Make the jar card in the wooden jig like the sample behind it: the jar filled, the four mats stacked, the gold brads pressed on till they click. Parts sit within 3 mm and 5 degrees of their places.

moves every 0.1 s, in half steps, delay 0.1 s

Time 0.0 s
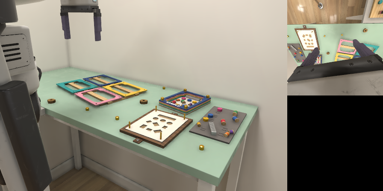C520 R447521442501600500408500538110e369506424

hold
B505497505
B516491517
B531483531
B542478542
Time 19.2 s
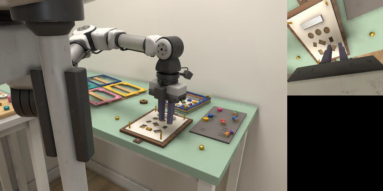C520 R519582415500600500572500431022e444524470

R623498496500534500500
R624500495501536499500
R624502495500536497500
R624502495500536497500
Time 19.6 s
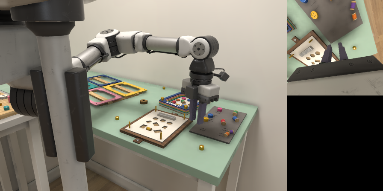C520 R544582414499600500553500415022e466527465

R612504497499532499500
R593504499501526499500
R568508500501518499500
R547510500501514499500
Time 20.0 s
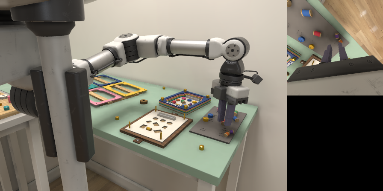C520 R565582413500600500535500406022e483530457

R527510500
R513508501
hold
R500502500
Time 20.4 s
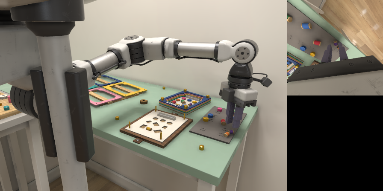C520 R569584413500600500531500405022e488531453

hold
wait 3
R497512497499508499500
R497522494499514499500
R497526497500512500500
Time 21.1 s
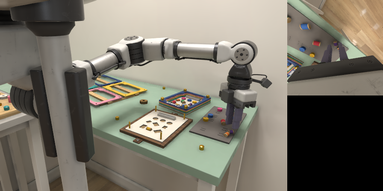C520 R569585413500600500529500404022e488531454

R500522500
R500518500
R500512500
R500506500
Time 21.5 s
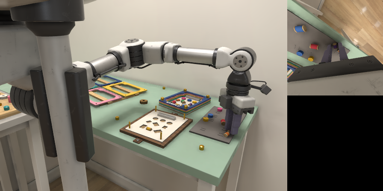C520 R569590413500600500524500403022e488534454

hold
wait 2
R500500500500500500485
hold
hold
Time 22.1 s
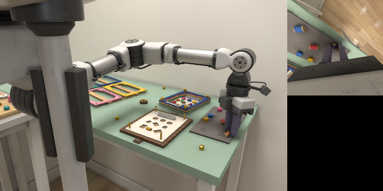C520 R569590413500600500524500403022e488534454

hold
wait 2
R500492500500500500495
R500478500
R487462502499496501500
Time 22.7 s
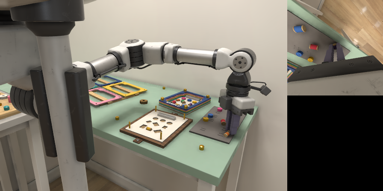C520 R569590413500600500524500403011e488534454

R465452506500486503500
R431456510499474504500
R400470514496462507500
R378488518493454510500e410492550
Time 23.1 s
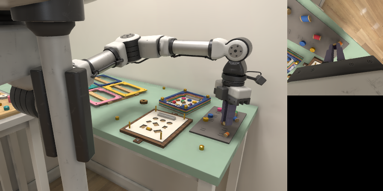C520 R562582413499600500533500406011e483529457

R372496518493450513500e400496549
R370500517493448513500e394496544
R370502517493448510500e383494539
R383506515493454507500e388498530
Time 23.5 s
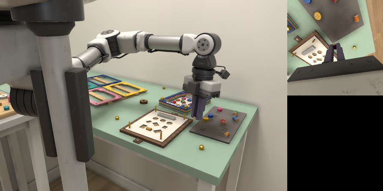C520 R541580417494600495558499419011e463527466

R404512512495462506500e405502521
R434520507496474504500
R462524503499484501500
R483524501
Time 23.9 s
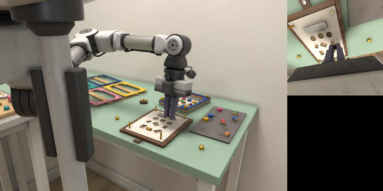C520 R518582420492599489581499441011e444527471

R496516502
hold
hold
R500502500
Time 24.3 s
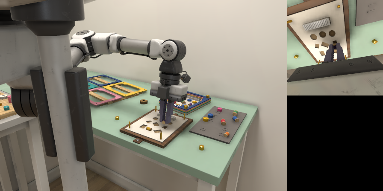C520 R516586420493599489582500443011e442529472

hold
hold
hold
R500510500499498501500
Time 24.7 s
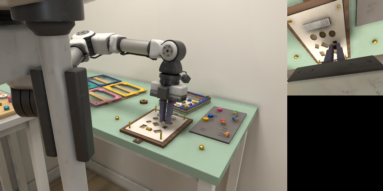C520 R516586420493599489582500443011e442529472

R500518500
R501520499
R501512499
R501506501
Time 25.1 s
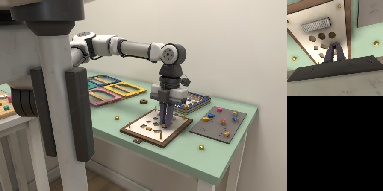C520 R516589420492599488583500444011e442530472

R502504504503500500500
R502504504508500494500
R500504500514500491500
R499504499516500488500
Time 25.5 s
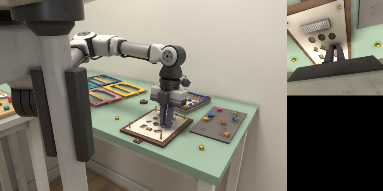C520 R517590420494599491583500444011e442530472

R498504496515500489500
hold
hold
R500502500
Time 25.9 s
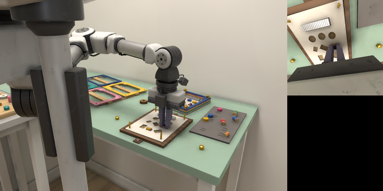C520 R516590420500600500583500444011e442526471

hold
hold
R500502500500500500517
hold
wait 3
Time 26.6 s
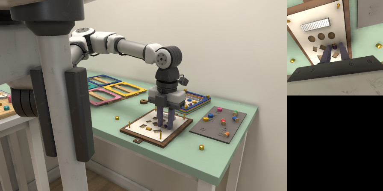C520 R517590420500600500583500444027e442526471

hold
R499496501
R499484501
R512470508
R533462517
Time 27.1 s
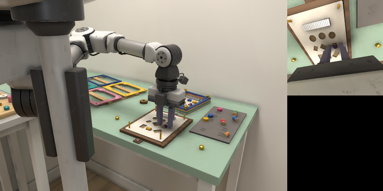C520 R516588420500600500583500444028e441526471

R561466532
R584478542500502500500
R597490551
R603496554e570516489
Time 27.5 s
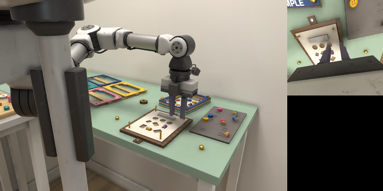C520 R529582427500600500582500443028e447524470

R604500555
R606502554500502500500
R595502550
R578504539
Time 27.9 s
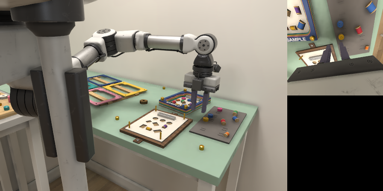C520 R550582437499600499582500443028e462527467

R555508529
R538510521
R523510513
R510508507
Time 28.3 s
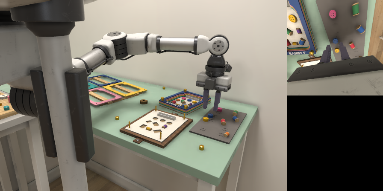C520 R560584443499600500582500443028e472529463

R503506500
hold
hold
hold
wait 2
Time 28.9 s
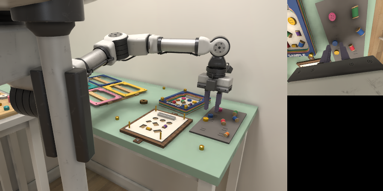C520 R561585443500600500582500443028e473529463

R500510500
R500520500
R501526501
R501522501
R500516500
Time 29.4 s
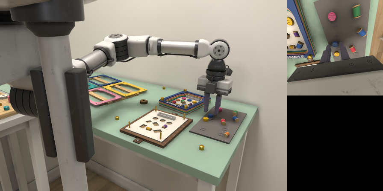C520 R561588443500600500582500443028e473531463

R500510500
R500506500
hold
hold
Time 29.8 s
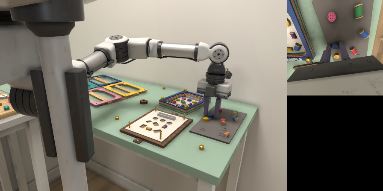C520 R561590443500600500582500443028e473532463

hold
R500500500500502500482
hold
hold
hold
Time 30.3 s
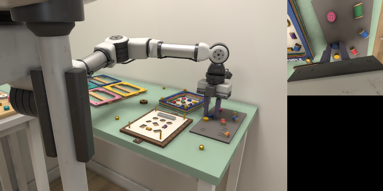C520 R561590443500600500581500442028e473532463

hold
hold
R499490501
R497476500500498500492
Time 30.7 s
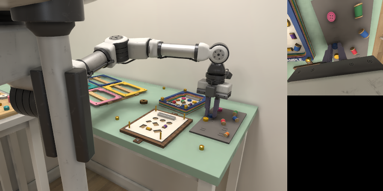C520 R561590443500600500581500442017e473532463

R480462495
R453456489503498503500
R418462479503498506500
R387474472505498510500
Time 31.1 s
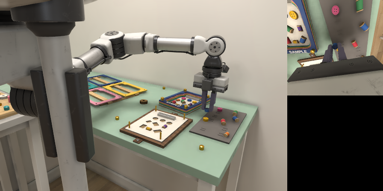C520 R555583442499600501582501443017e469528464

R369488469508498512500
R361498467509498514500e414476516
R373506467506496511500
R394512473503498508500
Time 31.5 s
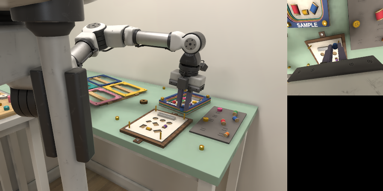C520 R530581436492599506582510444017e453522468

R426516480502498507500
R454520488
R476520494
R491516498
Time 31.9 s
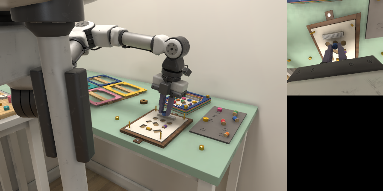C520 R517583432489599508583514446017e443520469

R499508499
hold
R500500500
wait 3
R501510501500502500500
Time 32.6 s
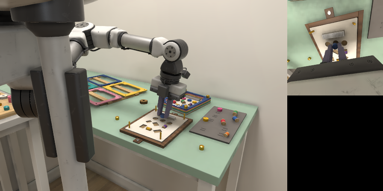C520 R515585432488599507583514446017e442521470

R500520503
R500520503500502500500
R500512500
R501506499
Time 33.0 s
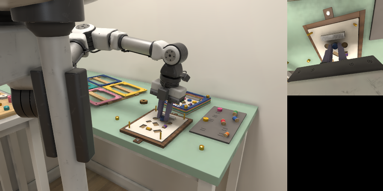C520 R516588433488599507582514445017e442523470

R503504497
R503504500495500493500
R501504501491500486500
R497504503489500482500
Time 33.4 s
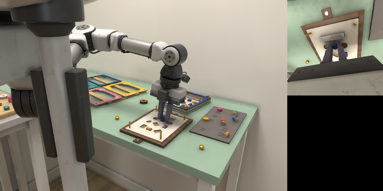C520 R516589432491599506582511444017e442523470

R496504502489500485500
R497504500493500490500
R500502500
hold
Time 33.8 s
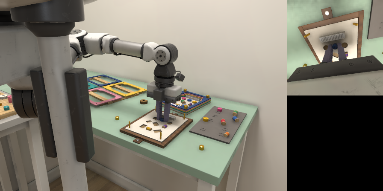C520 R515590433500600499583500444017e434528472

hold
R500500500500500500510
R500500500500500500508
hold
hold
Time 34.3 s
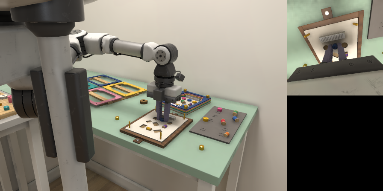C520 R515590433500600500583500444017e434528472

hold
hold
R500492500
R503478500
R519468503
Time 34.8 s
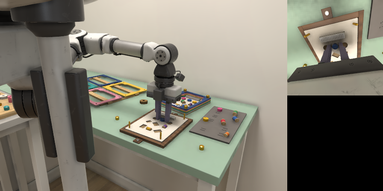C520 R515590433500600500583500444025e434528472

R547464511
R580470519
R609480524e593500491
R624492528e608510486
